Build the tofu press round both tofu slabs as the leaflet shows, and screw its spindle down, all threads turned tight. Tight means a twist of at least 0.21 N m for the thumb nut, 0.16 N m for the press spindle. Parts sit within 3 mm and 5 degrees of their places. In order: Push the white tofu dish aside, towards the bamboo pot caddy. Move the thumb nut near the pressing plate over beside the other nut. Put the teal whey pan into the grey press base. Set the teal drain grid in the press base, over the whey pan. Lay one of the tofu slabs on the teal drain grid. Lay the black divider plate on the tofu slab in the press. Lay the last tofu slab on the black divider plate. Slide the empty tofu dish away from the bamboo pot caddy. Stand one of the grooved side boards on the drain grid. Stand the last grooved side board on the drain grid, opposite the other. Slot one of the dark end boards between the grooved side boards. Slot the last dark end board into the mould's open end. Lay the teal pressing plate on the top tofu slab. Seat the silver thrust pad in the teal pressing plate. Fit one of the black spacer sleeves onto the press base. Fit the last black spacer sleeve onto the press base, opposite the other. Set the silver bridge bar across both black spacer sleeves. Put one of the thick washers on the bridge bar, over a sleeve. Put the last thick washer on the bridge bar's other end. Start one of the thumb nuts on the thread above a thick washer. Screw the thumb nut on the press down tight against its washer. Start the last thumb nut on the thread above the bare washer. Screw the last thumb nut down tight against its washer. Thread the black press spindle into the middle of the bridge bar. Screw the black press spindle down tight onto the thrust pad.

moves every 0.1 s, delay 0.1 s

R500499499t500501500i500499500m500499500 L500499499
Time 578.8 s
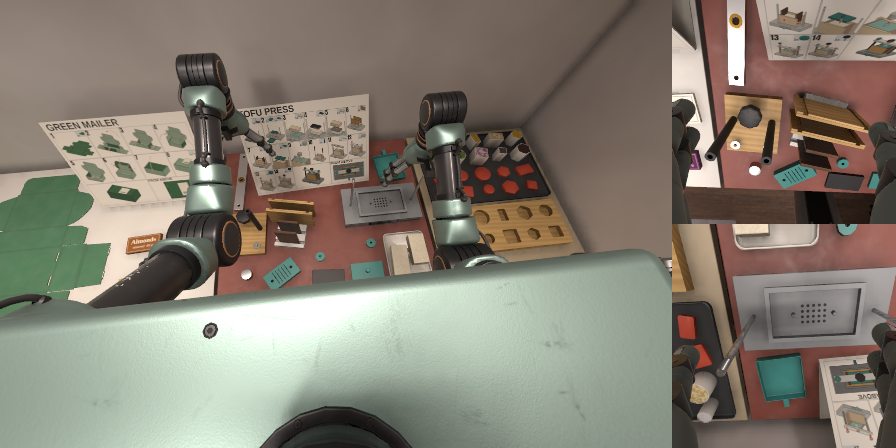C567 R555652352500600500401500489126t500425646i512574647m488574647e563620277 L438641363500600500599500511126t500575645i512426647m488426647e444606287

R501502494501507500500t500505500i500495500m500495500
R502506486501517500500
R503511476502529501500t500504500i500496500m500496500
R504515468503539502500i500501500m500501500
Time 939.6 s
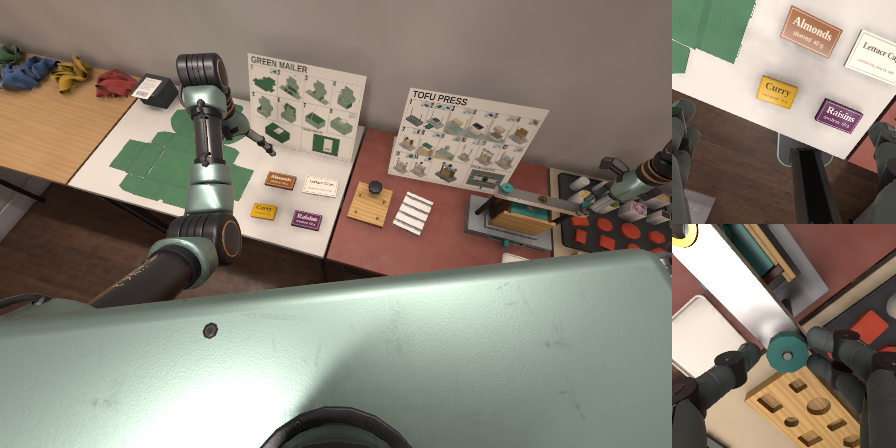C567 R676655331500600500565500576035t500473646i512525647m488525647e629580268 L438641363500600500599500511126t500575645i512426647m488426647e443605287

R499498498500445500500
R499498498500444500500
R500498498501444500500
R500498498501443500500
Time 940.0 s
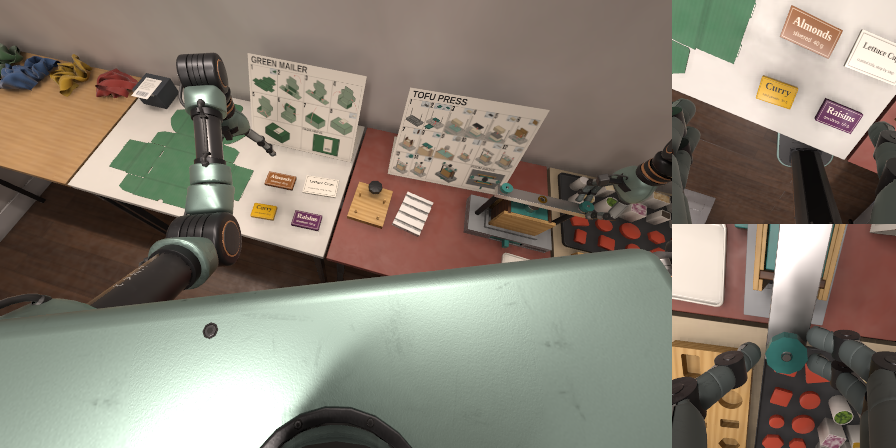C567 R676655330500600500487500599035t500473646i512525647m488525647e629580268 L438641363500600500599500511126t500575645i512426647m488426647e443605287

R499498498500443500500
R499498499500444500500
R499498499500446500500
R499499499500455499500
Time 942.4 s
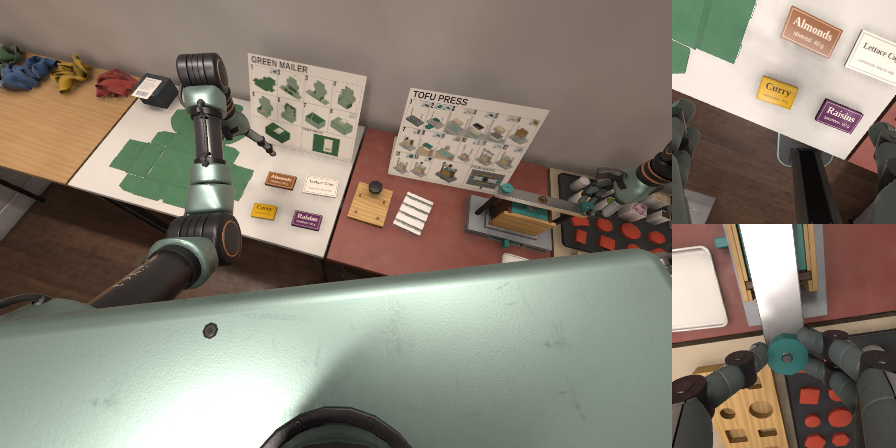C567 R676655330500600500557500582020t500482645i512517646m488520647e630579267 L438641363500600500599500511126t500575645i512426647m488426647e444605287

R499498497499558500500
R499497497500558499500
R499497497500557499500
R499497497500554500500
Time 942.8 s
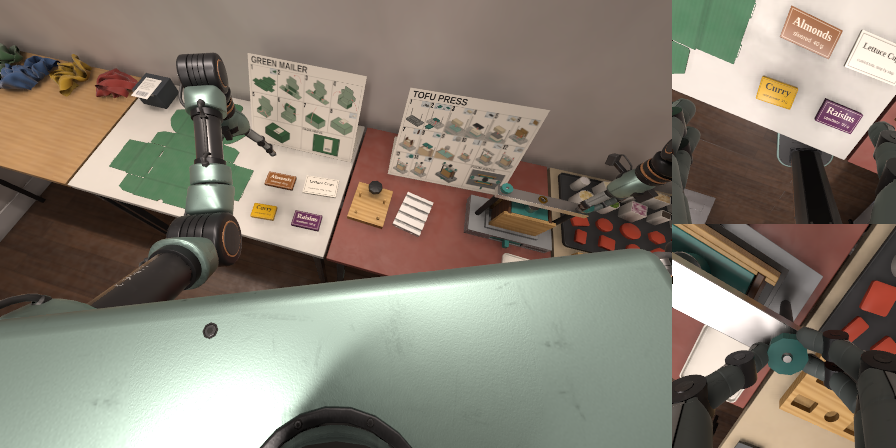C567 R676655331501600500600499509020t500482645i512517646m488520647e629580267 L438641363500600500599500511126t500575645i512426647m488426647e443605287

R499498496500549500500
R499498496500544500500
R498497496500540500500
R498497496500535500500
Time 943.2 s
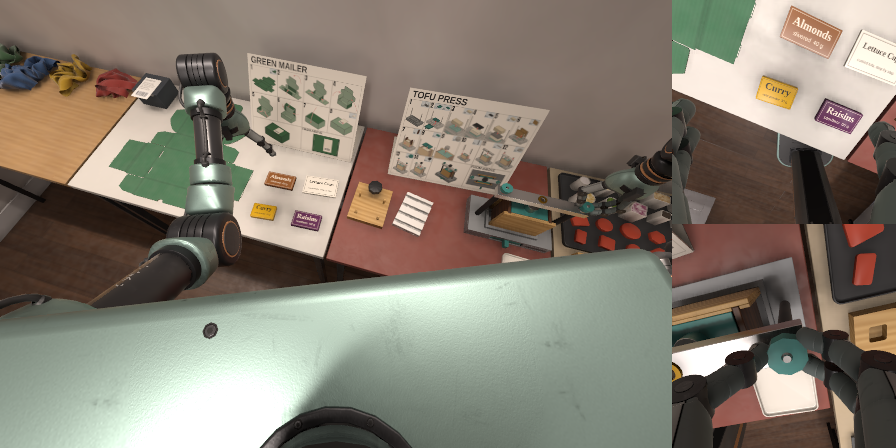C567 R676655331501600500582500443020t500482645i512517646m488520647e629580267 L438641363500600500599500511126t500575645i512426647m488426647e443605287

R498498496500530500500
R498497496500527500500
R497497496500523500500
R497498496500518501500
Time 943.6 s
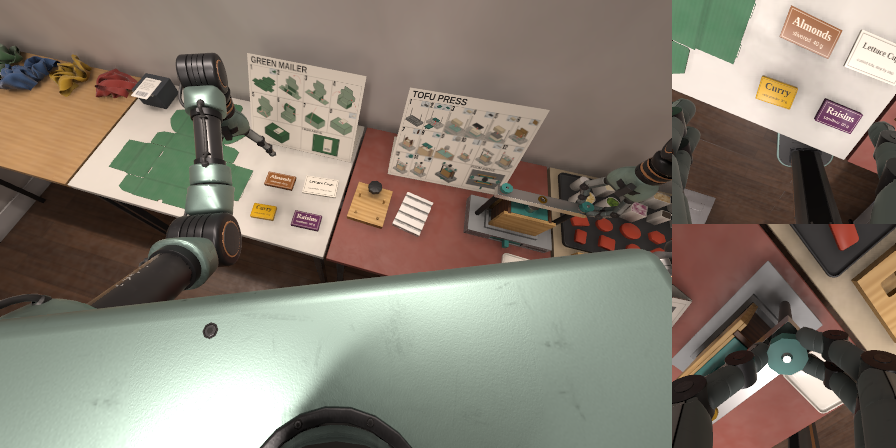C567 R676655331501600500550500413020t500482645i512517646m488520647e629580267 L438641363500600500599500511126t500575645i512426647m488426647e443605287

R497497496500514501500
R497497496500509500500
hold
hold
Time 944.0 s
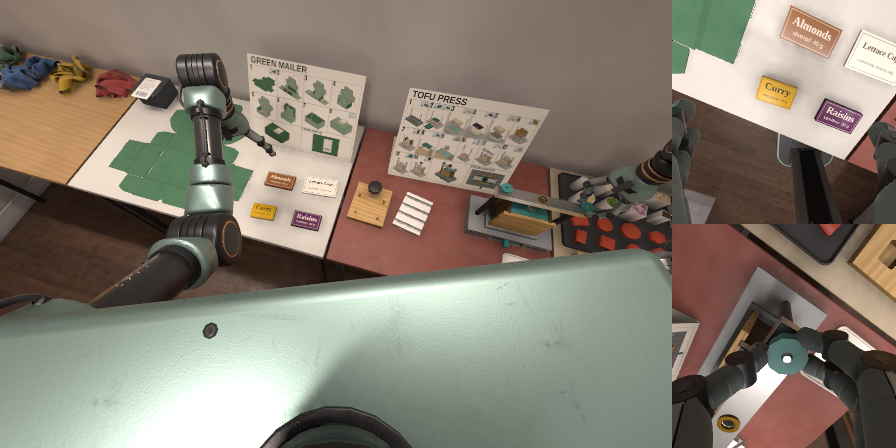C567 R676655331501600500534500406020t500482645i512517646m488520647e629580267 L438641363500600500599500511126t500575645i512426647m488426647e443605287

R497497496500503500500
R497497496500506500500
R497497496500509501500
R497497496500510501500
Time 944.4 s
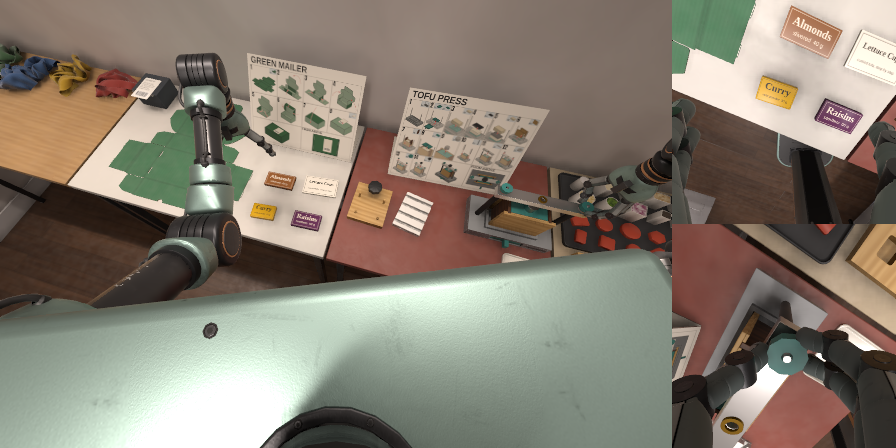C567 R676655331501600500529500404020t500482645i512517646m488520647e629580267 L438641363500600500599500511126t500575645i512426647m488426647e443605287

R497497496500509500500
R497497496500508500500
hold
hold
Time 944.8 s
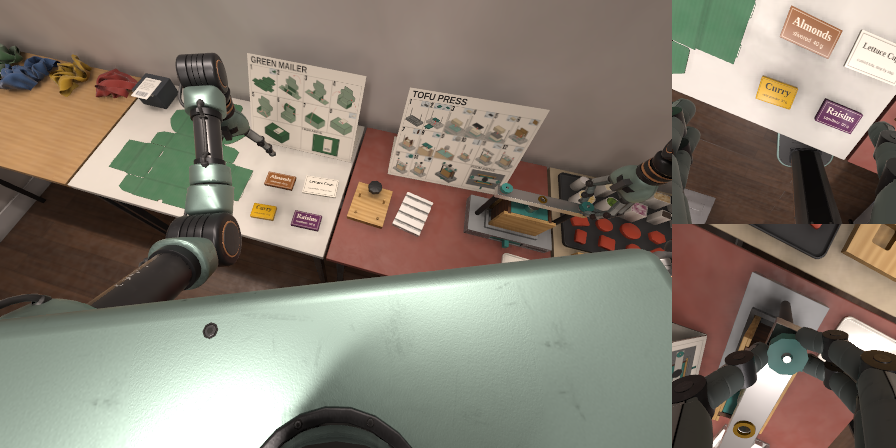C567 R676655331500600501517500402020t500482645i512517646m488520647e629580268 L438641363500600500599500511126t500575645i512426647m488426647e443605287

R497497497500500500500
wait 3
Rt500528486i500478491m500475490
Rt500512496i500491497m500489497
Rt500499500i500501500m500501500
Rt500498500i500502500m500502500
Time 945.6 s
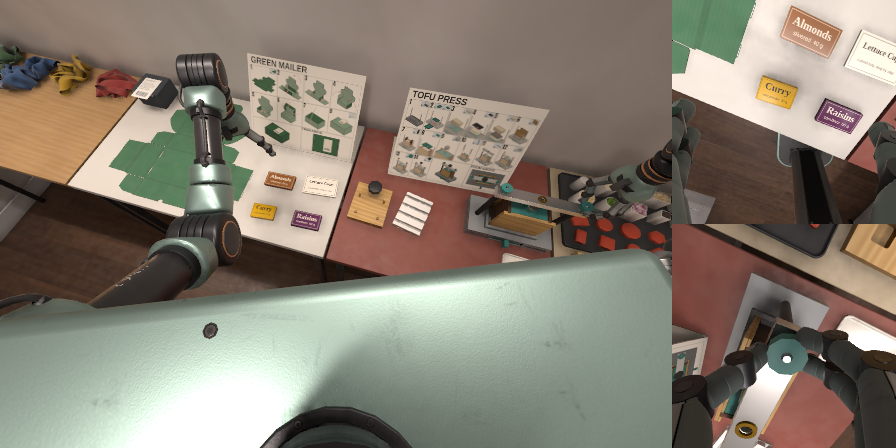C567 R676655331500600500518500402022t500480646i512517646m488520647e629580268 L438641363500600500599500511126t500575645i512426647m488426647e443605287

Rt500498500i500503500m500503500
Rt500497500i500504500m500504500
Rt500495500i500507500m500505500
Rt500495500i500507500m500503500
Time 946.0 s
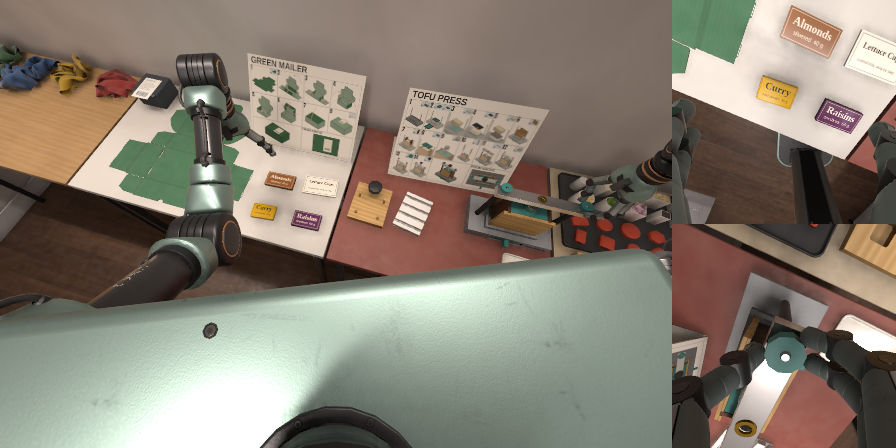C567 R676655331500600500517500402030t500476646i512522647m488525647e629580268 L438641363500600500599500511126t500575645i512426647m488426647e443605287

hold
Ri500502500
hold
hold
R499491498t500494500i500506500m500506500
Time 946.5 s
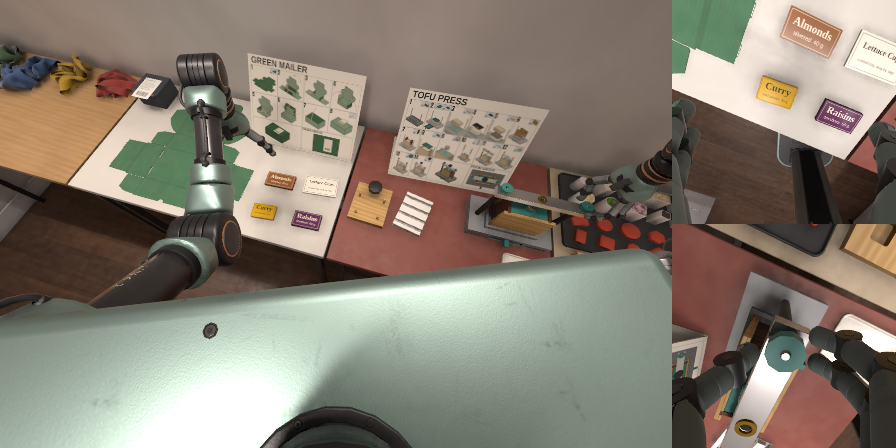C567 R676655331500600500517500402037t500472646i512527647m488526647e629580268 L438641363500600500599500511126t500575645i512426647m488426647e443605287

R498483498500498500500t500489500i500510500m500511500
R494476502498490502500
R487475509496479504500
R476486520497466504500
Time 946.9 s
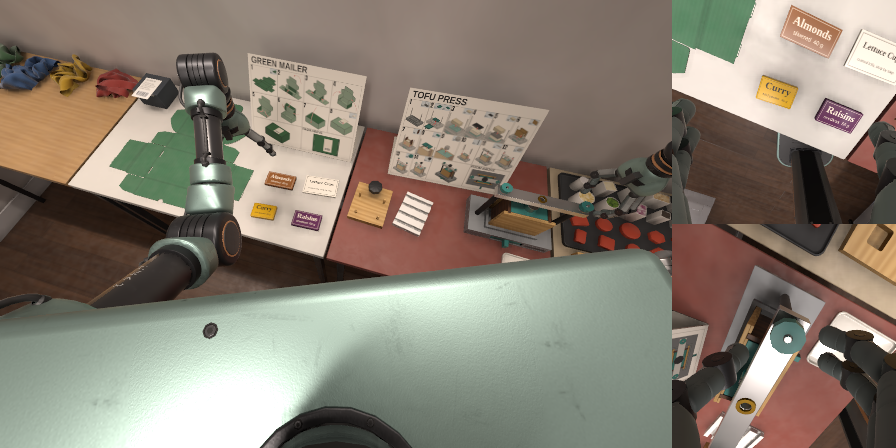C566 R674647334497600497533498406056t500462646i512536647m488536647e629577271 L438640364500600500599500511126t500575645i512426647m488426647e443605288

R465501528499455503500
R459508532501450502500
R458510532503450501500
R458512530505450500500
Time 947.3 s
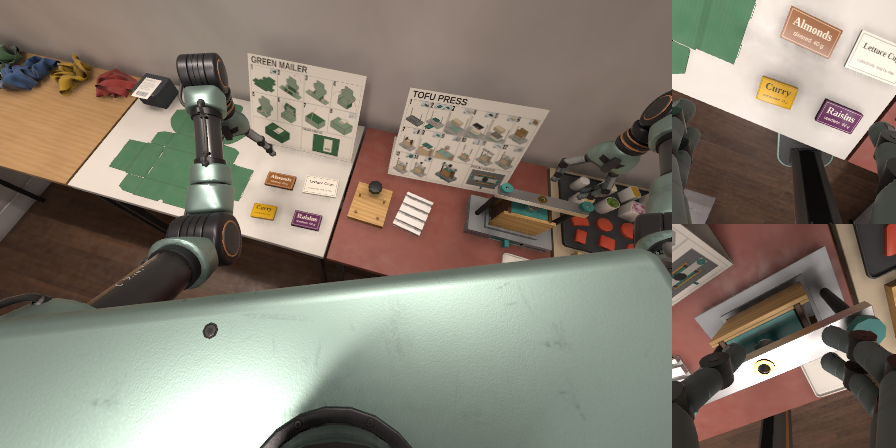C567 R658649347497600496587501451058t500462646i512536647m488537647e622585279 L438641363500600500599500511126t500575645i512426647m488426647e444605287

R456514528505450500500
R455516526505450500500
R455517525505450500500
R452520523505449499500
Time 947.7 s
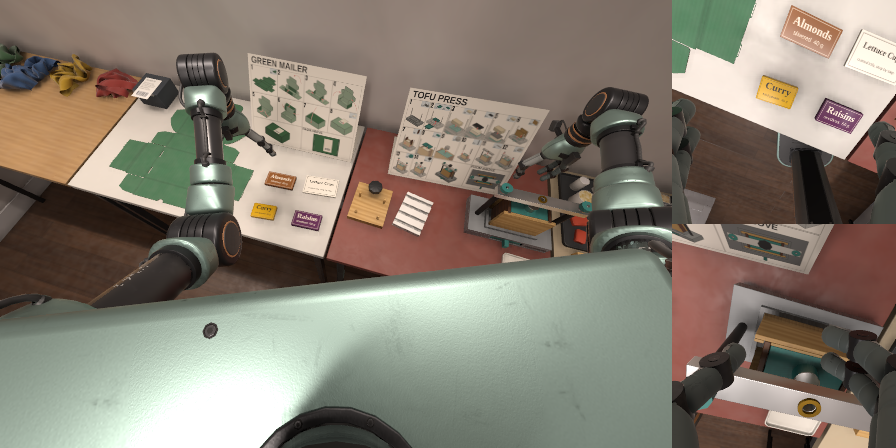C567 R639657360498600501597501525058t500462646i512536647m488537647e612594284 L438641363500600500599500511126t500575645i512426647m488426647e444605287

R453521520504450499500
R452523516503449499500
R450522514502448499500
R450522510501449499500
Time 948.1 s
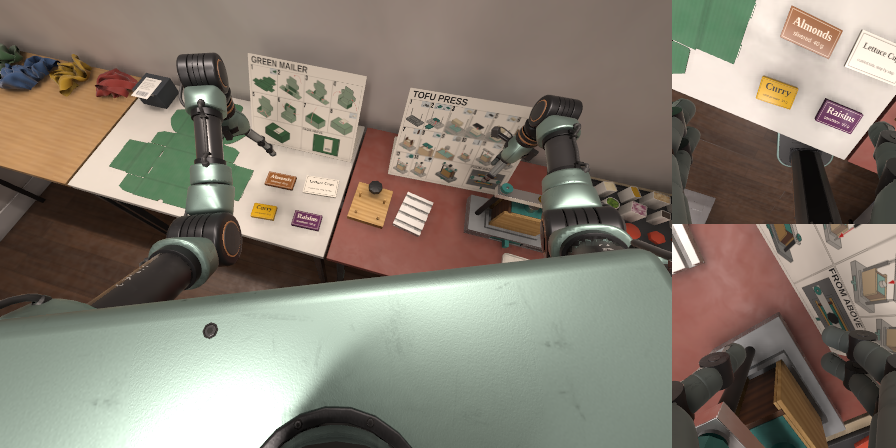C567 R619667368498600504553498585058t500462646i512536647m488537647e600601288 L438641363500600500599500511126t500575645i512426647m488426647e444605287

R448521507501449499500
R448518505501449500500
R448514503501449500500
R448510501501449501500
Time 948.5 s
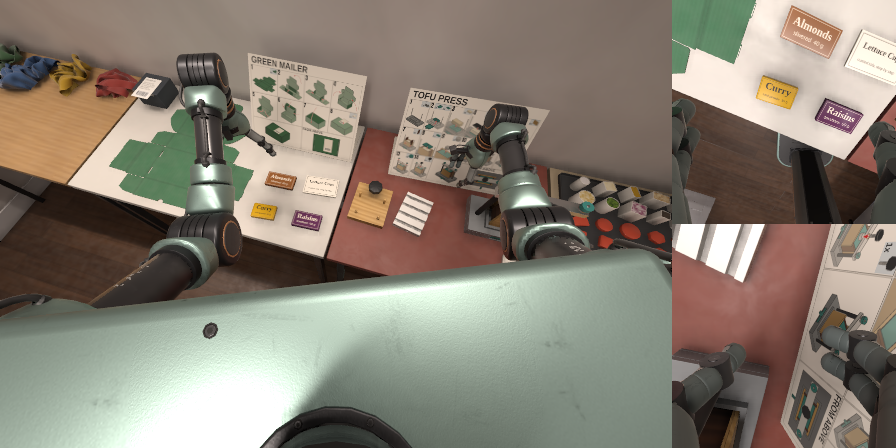C567 R596676371496600502478497598058t500462646i512536647m488537647e587607291 L438641363500600500599500511126t500575645i512426647m488426647e444605287

R450507498501450501500
R449504497501448501500
R450502496501448501500
R450500496502449502500
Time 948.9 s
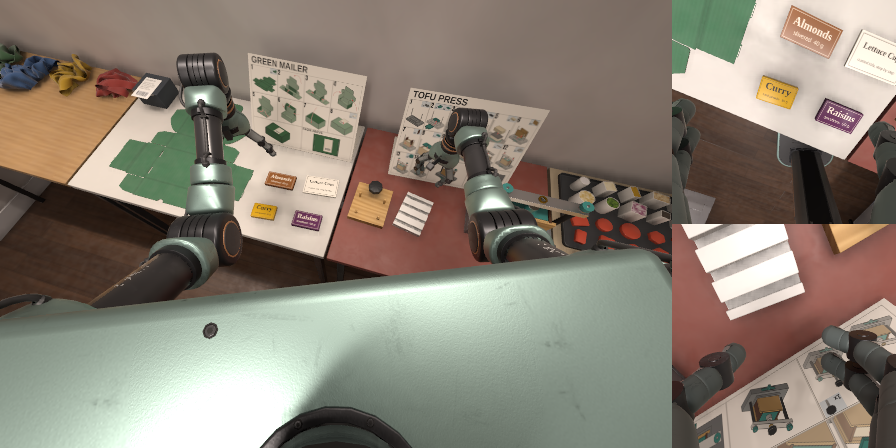C567 R574679370493600499417495555058t500462646i512536647m488537647e575611291 L438641363500600500599500511126t500575645i512426647m488426647e444605287

R452499496502450502500
R452499495503449501500
R452499496503449501500
R454500495503449500500
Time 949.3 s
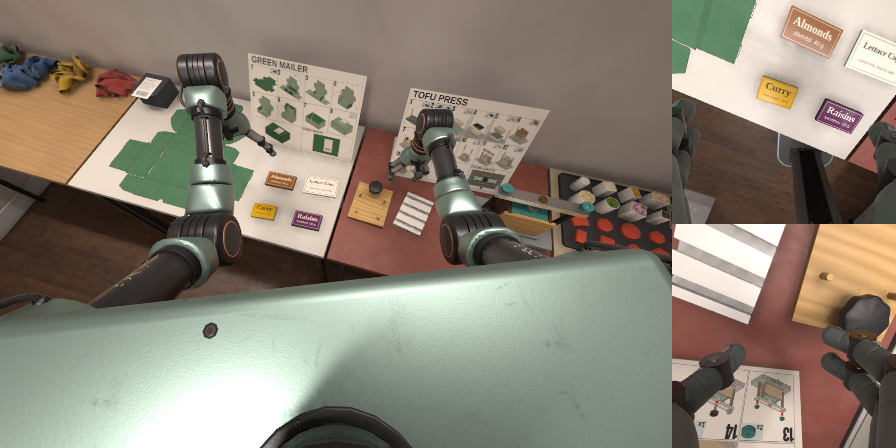C567 R553679369493600498402492482058t500462646i512536647m488537647e562613291 L438641363500600500599500511126t500575645i512426647m488426647e444605287

R459500496504450500500
R464501496504448498500
R472501496504450497500
R483501497503461496500
